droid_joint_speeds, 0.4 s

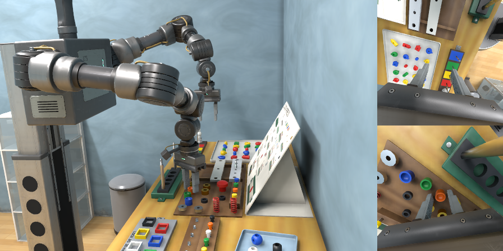R joints 84 11 -111 96 -68 -8 124, 474 -90 24, 0 0 -100, -76 64 0, 35. L joints 114 35 -125 112 -64 10 -107, 494 278 182, 0 0 -100, -100 0 0, 54. Torso joints 728. Base. Camera 687 -1191 502, -18 96 -23, 98 17 -6

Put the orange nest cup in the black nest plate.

[0.00, 0.00, 0.00, -0.01, 0.00, 0.00, 0.00, 1.00, 0.00, 0.00, 0.00, 0.00, 0.00, 0.00, 0.00, 0.51, 0.000, 0.000, 0.000, 0.000]
